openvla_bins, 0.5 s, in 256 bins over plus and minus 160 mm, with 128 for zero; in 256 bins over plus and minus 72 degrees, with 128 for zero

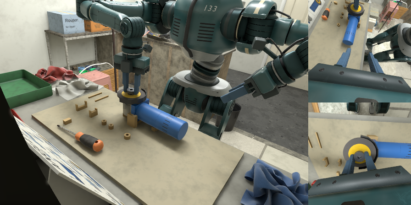R -81 -46 737, -7 88 47, 92 24 -30, 30. L 212 -21 581, -60 38 70, 62 -33 71, 52. Base. Camera 438, 7 -88 -47

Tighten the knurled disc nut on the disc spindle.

127 129 128 121 219 177 0 128 128 128 128 128 128 120 128 128 128
